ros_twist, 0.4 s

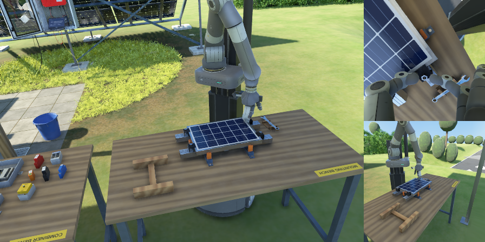R 188 296 88, 0 -1 -100, -100 -9 0, 22, tips 0 -24 158, 30 123 159, 0 21 160, -30 121 160. Base. Camera 1420 777 869, -67 -53 -51, -58 81 -9

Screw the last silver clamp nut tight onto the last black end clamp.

twist: {linear: {x: 0.001, y: 0.001, z: 0.000}, angular: {x: 0.00, y: 0.00, z: 1.98}}
gripper: {position: 0.007}
thumb: {thumb_x: 0.000, thumb_y: 0.009, thumb_z: 0.000}
index: {index_x: 0.000, index_y: 0.000, index_z: 0.000}
middle: {middle_x: 0.000, middle_y: -0.018, middle_z: 0.001}
ring: {ring_x: 0.000, ring_y: 0.000, ring_z: 0.000}
cmd_vel: {linear: {x: 0.000, y: 0.000}, angular: {z: 0.000}}
